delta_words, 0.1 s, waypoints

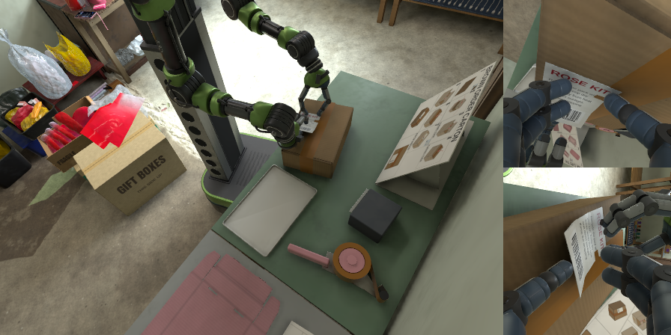R 34 858 695, 37 60 71, 29 -80 52, 26, tips 0 -22 145, 12 21 147, -12 21 147. L 83 881 783, -19 76 -62, 98 16 -10, 30, tips 0 25 146, 12 -23 147, -12 -23 147. Base. Camera 1007, -14 84 53, 99 16 0

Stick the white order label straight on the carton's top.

R left 2 near 7 tipaway 1 close 1t500501500i500500500m500500500 L left 1 down 6 away 2 tipaway 1 ccw 1 tipleft 1 open 7t500506501i500500500m500500500 B500500500
